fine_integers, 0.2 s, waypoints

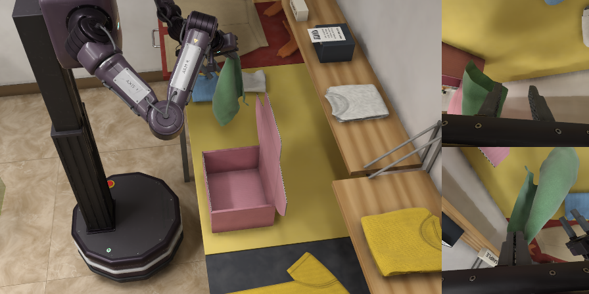R 494 -71 396, 52 40 -76, -85 30 -42, 2. L 448 92 194, 56 -56 -61, 71 70 0, 41. Base. Camera 287 -1337 1397, 8 66 -75, 99 -14 -1
49359,-7055,39551,-15339,18887,-233,178,44836,9200,19359,8689,20830,-4290,4055,0,0,0

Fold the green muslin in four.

49324,-7235,39637,-16085,19349,-132,8,44878,9335,19182,9027,20697,-4536,4055,-15,-2,4
